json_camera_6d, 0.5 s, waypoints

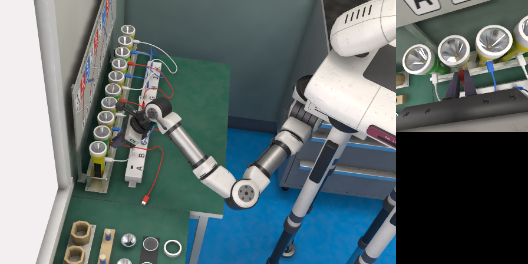R -268 33 1768, -67 45 59, 8 -75 66, 11. Base. Camera 2285, 12 -65 -75
{"arm": {"position": [-0.268, 0.033, 1.768], "rotation": [-0.741, -0.486, -0.463, 0.077, -0.747, 0.660], "gripper": 0.011}, "base": [0.000, 0.000, 0.000]}

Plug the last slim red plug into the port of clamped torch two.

{"arm": {"position": [-0.279, 0.032, 1.769], "rotation": [-0.747, -0.483, -0.457, 0.078, -0.747, 0.661], "gripper": 0.000}, "base": [0.000, 0.000, 0.000]}
